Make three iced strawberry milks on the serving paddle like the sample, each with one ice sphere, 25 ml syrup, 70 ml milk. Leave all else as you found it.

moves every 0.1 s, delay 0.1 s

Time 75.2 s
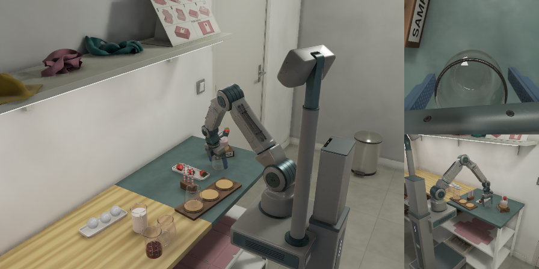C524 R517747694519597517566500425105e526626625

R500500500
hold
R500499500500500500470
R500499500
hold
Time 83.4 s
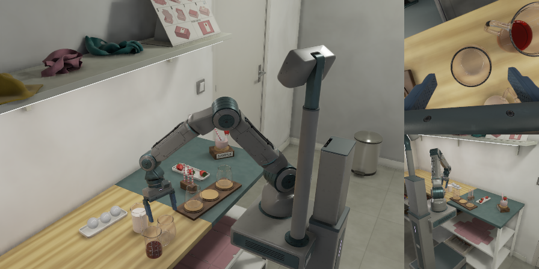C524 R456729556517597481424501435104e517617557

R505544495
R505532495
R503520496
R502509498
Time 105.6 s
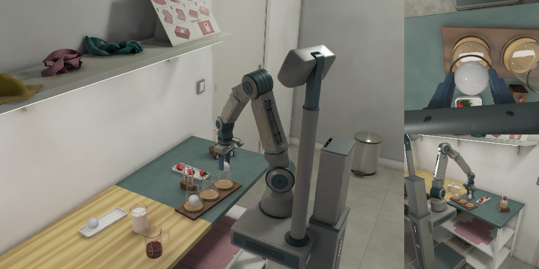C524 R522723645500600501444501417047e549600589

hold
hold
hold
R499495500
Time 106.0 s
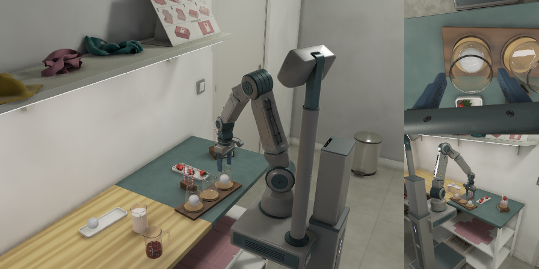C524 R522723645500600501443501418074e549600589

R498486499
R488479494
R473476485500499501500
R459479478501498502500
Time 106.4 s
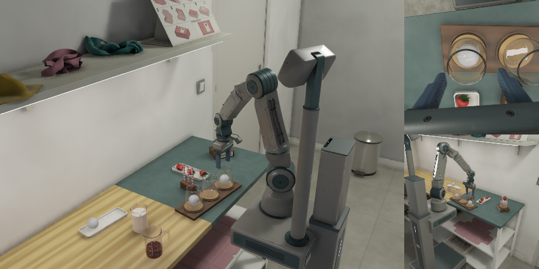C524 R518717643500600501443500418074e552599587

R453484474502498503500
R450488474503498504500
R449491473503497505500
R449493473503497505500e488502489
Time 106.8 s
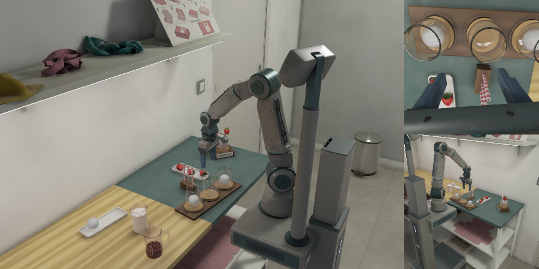C524 R499710632495600504446501416074e554598582

R449494473503497505500
R448495473503497506500
R448496473503497506500
R449497473503497506500
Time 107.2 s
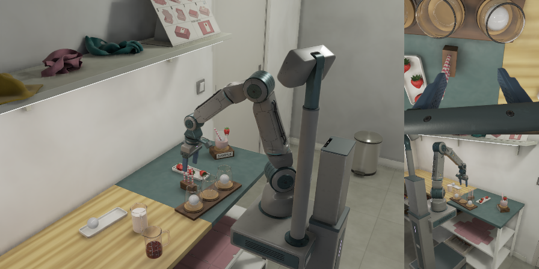C524 R478708620487599508450500414074e549599578

R448497473503496506500
R448498473503496506500
R449499473503497506500
R449501473503497506500
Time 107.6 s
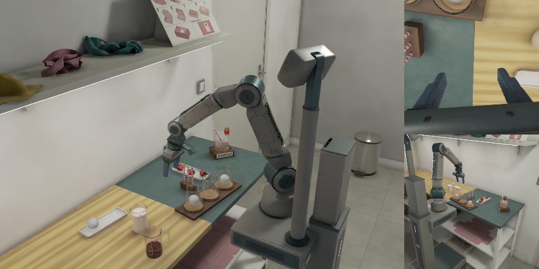C524 R457707608479597511454500411074e540602573

R448503473503497506500e472515483
R448506473503497506500e470517481
R449509473503497506500
R450511473503496507500
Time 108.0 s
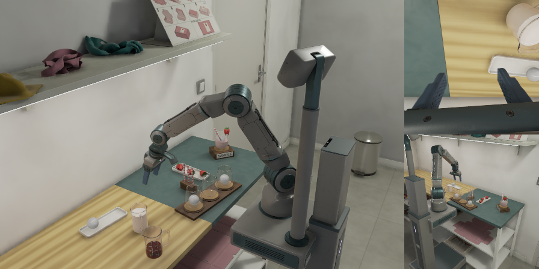C524 R435709596471595514458501409074e528609566

R451514474503496507500
R450516475503497506500
R451519474502497506500
R452521475502497506500
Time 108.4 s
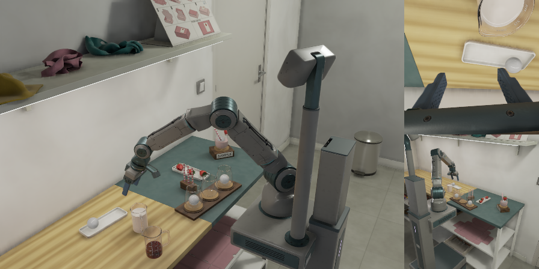C524 R415715584462591516462501407074e515618559

R453522476502497506500
R454524476502497506500
R456525476502498505500
R463522480501499503500
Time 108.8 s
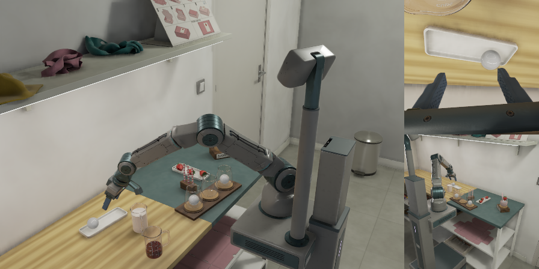C524 R396725573454587517466500406074e503632554

R472516485
R483510492
R493504497
hold
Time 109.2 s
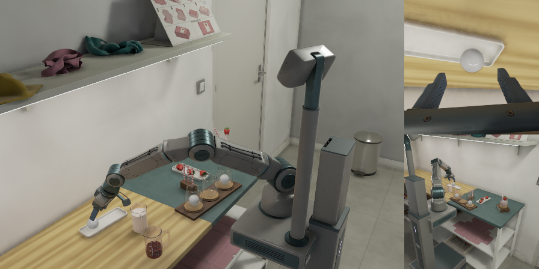C524 R386732567453587517467500406074e495645551

hold
hold
hold
R496507502500499500492
R492516504
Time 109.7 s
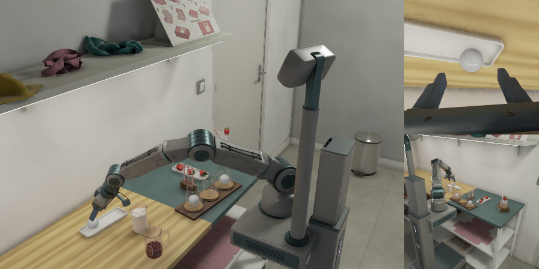C524 R386732567453587517467500406074e495645551

R487527507
R483532507
R485529506
R489521504
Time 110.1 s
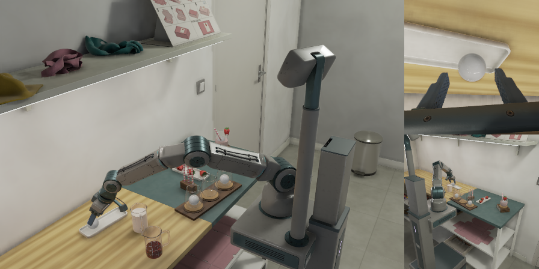C524 R381741569453587516468500405066e489654553

R495509502
hold
hold
hold
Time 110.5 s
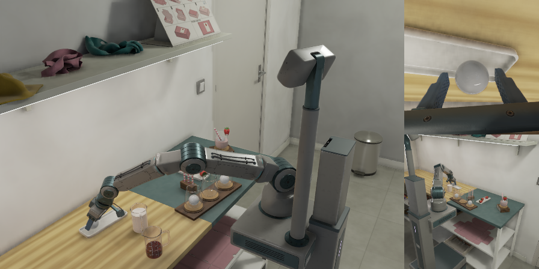C524 R378747570453587516468500405066e487660554

R500500500500500500477
hold
hold
hold
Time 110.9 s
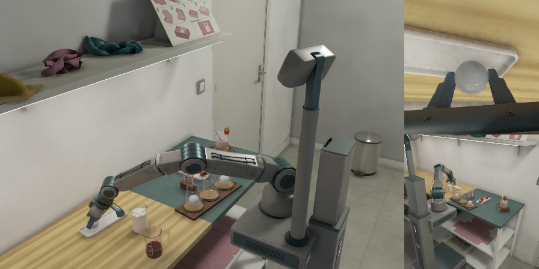C524 R378747570453587516468500405047e487660554

R501495500
R502485501
R509473503
R521464508500501499500
R532460512499501498500
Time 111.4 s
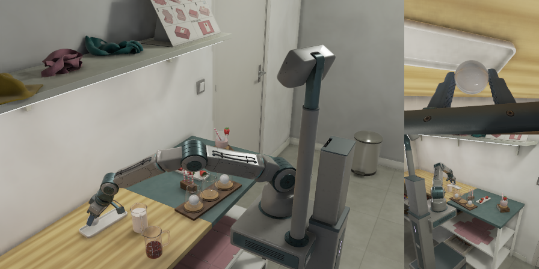C524 R379741571453587516468500405047e488656554

R538460515499502496500e526454501
R542463516498503494500e528457502
R544465516498503493500
R546467518497504493500
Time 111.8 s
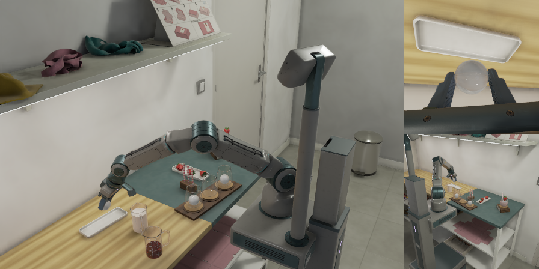C524 R393725577457589516465500406047e499637555

R548471520497504493500
R550476520497504493500
R552480520497504493500
R554484521497504493500
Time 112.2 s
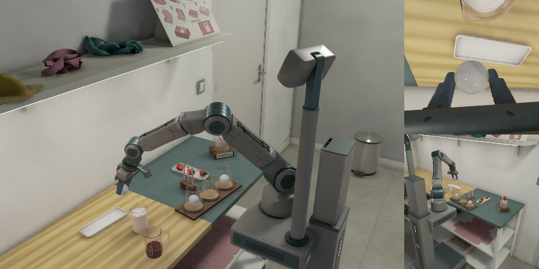C524 R413713585466593515460500408047e512621560

R555489522497503493500
R555493522497503493500
R556497522496504493500
R556500522496504493500
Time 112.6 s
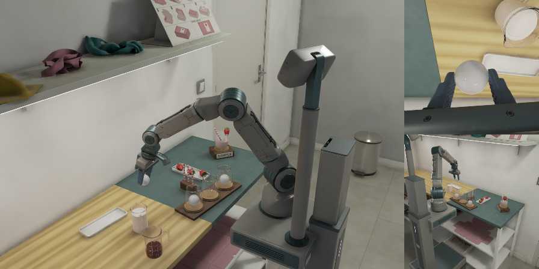C524 R434708594475596512456500410047e525610565

R556501522497504493500
R555502521497503493500
R555503521496504493500
R555504522496504493500
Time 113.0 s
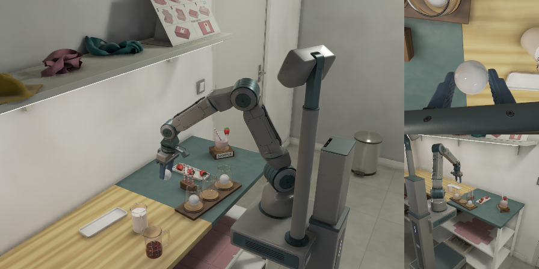C524 R457708604485598509451500413047e537604571

R555505522496504494500
R555506521496503494500
R554508520497503494500
R552511520497503495500
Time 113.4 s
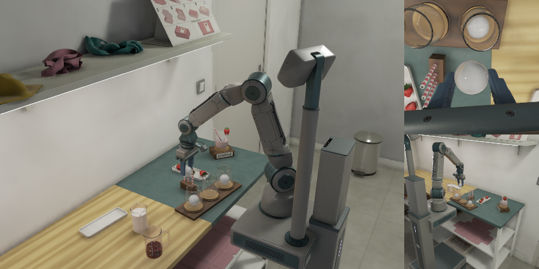C524 R480710613494600504447500415047e547600577

R550515520498502496500
R540518516
R525519510e495501502
R512515504500500499500e490502500
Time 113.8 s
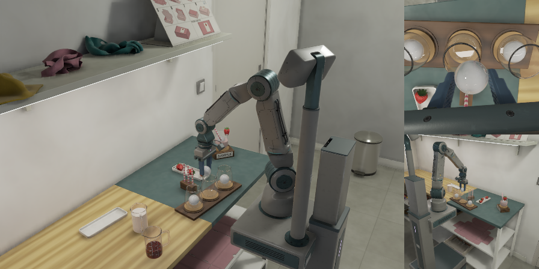C524 R500716622499600501444500417047e553599580

R504508502e493502499
hold
hold
hold
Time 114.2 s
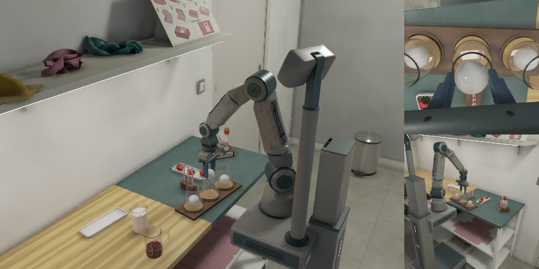C524 R503720623500600501444501417047e550599580

R499502500
R499505500
R499507500500501500500
R499507500
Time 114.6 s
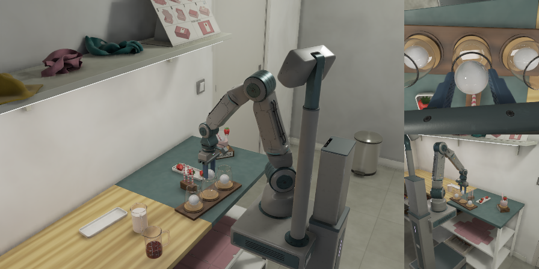C524 R503721623500600501444501417047e549600580

hold
hold
hold
R500500500499500500527
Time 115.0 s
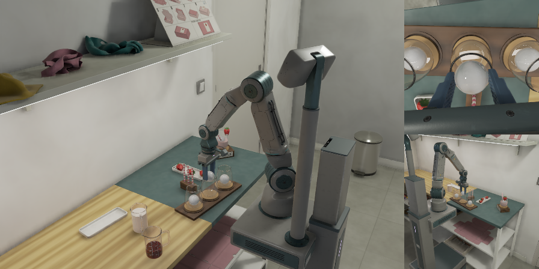C524 R502722623500600501444501417047e547600580

hold
R500500500500500500500
hold
R500498500
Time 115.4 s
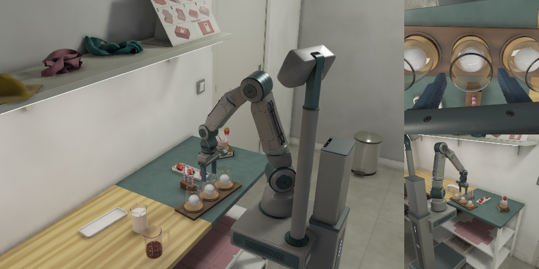C524 R502723623500600500444500417074e547600580

R499492499
R497485495
R490482482500498500500
R481483468500495501500
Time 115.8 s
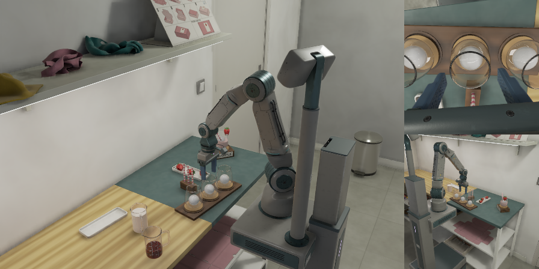C524 R502719622500600500444500417074e550599580

R475487458500490501500
R473491455501485501500
R471495454501482501500
R471497453500482501500
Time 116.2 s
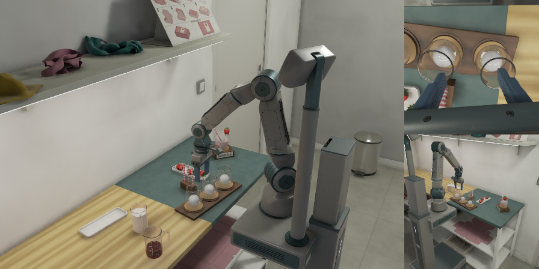C524 R493714607499600501455500411074e555598577

R471498453500482501500
R471498453500482502500
R471499453500481502500
R471499453500481502500
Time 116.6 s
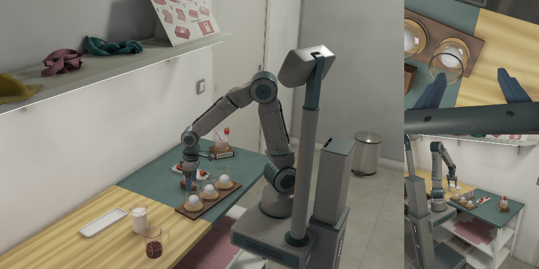C524 R482713587497600501480501402074e552599572

R471498453500482502500
R472498453500482502500e483506483
R472499453499482502500e482508482
R471499453499481502500
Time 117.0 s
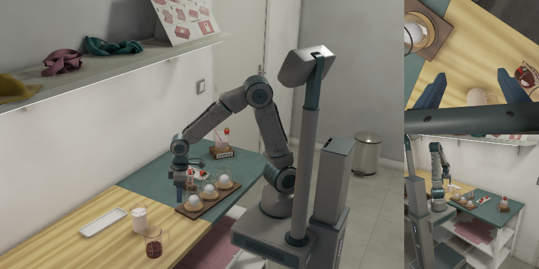C524 R470712567494600500507501400074e545601566

R471498454499482502500
R471498454500482502500
R473499454500485501500
R474499457499488501500
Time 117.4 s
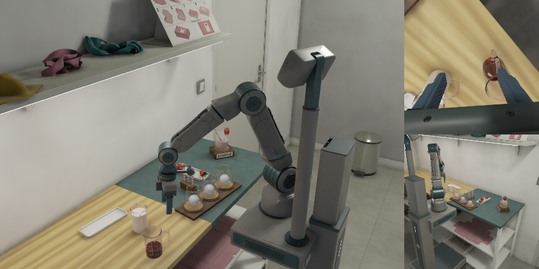C524 R459712547492600498533500405074e537605559

R480499467499493501500
R487499478
R494499489
hold
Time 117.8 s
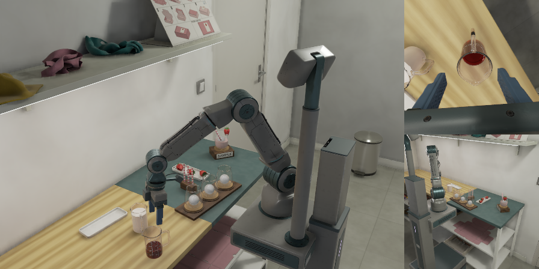C524 R451712532492600497543500410074e530610554

hold
R500500501
hold
hold
R504506502500500500461
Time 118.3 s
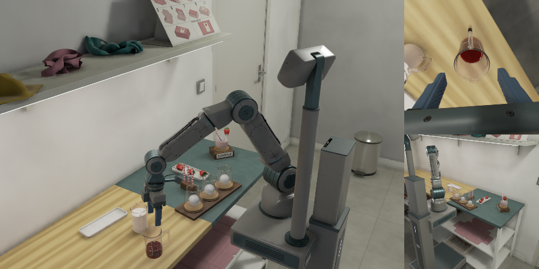C524 R450712531492600496543500410074e530610553

R510513505
R516524508500499500500
R521534510
R520543510500499500500
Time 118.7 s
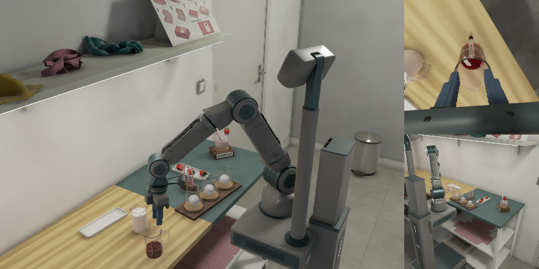C524 R454717533492600496543500410035e530610554

R516547508
R508546504
R501541500e478517490
R497530499
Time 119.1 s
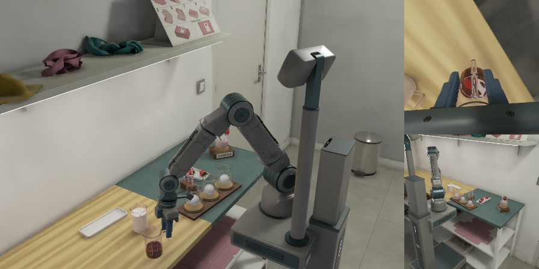C524 R460735536492600496544500410035e525613553

R498520499
R499509500
R500503500
hold
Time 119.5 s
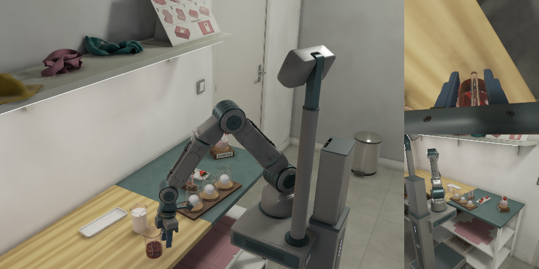C524 R459745536492600496544500410035e519618550

hold
R500500500500500500465
hold
hold
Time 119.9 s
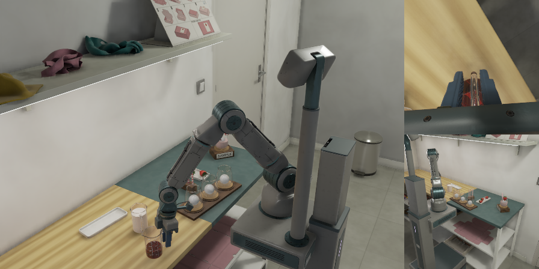C524 R459745536492600496544500410010e519618550

hold
R500499500
R501494500
R502487501
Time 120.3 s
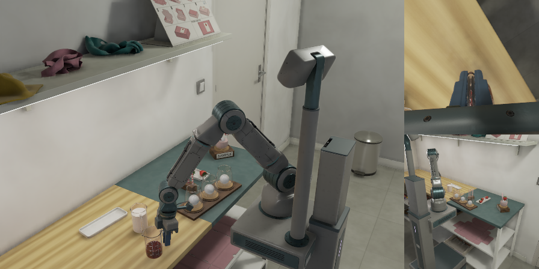C524 R459745536492600496544500410008e519618550

R508479504500500500500
R516473507500500499500
R528470512501501498500
R537470515502502496500
